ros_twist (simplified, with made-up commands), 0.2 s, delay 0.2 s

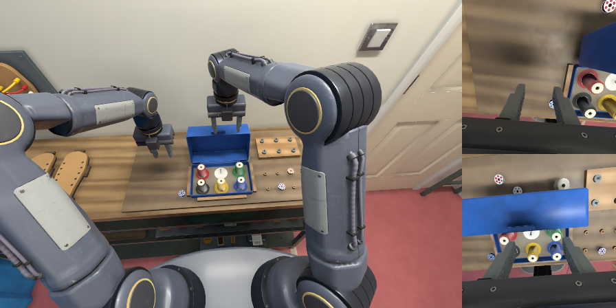R 523 -24 216, 0 0 -100, 0 -100 0, 66. L 488 202 143, 0 0 -100, 0 -100 0, 40. Base. Head -4 53. Camera 47 -4 716, 59 -4 -80, -7 -100 0

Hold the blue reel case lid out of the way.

right_twist: {linear: {x: 0.003, y: 0.007, z: -0.066}, angular: {x: -0.01, y: 0.00, z: 0.00}}
right_gripper: {position: 0.066}
left_twist: {linear: {x: 0.004, y: 0.002, z: -0.002}, angular: {x: 0.00, y: 0.00, z: 0.00}}
left_gripper: {position: 0.040}
cmd_vel: {linear: {x: 0.000, y: 0.000}, angular: {z: 0.00}}
head: {pan: 0.00, tilt: 0.00}
